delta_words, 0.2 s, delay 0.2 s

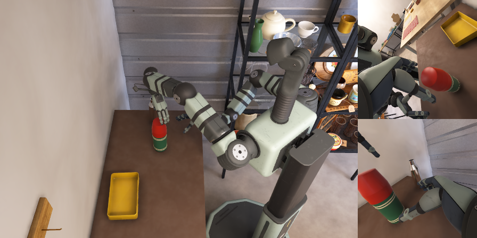R 11 1301 1089, -85 41 -32, -35 1 94, 81, tips 13 -10 103, 18 89 104, 3 90 105, -11 90 102. L -95 1186 1049, 0 100 1, -42 0 91, 81, tips 13 10 103, 18 -89 104, 3 -89 105, -11 -90 102. Base. Camera 1425, 0 76 66, 100 0 0

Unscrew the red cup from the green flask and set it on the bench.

R left 9 near 7i500500500r500500500 L left 3 down 1 near 4 B500500500
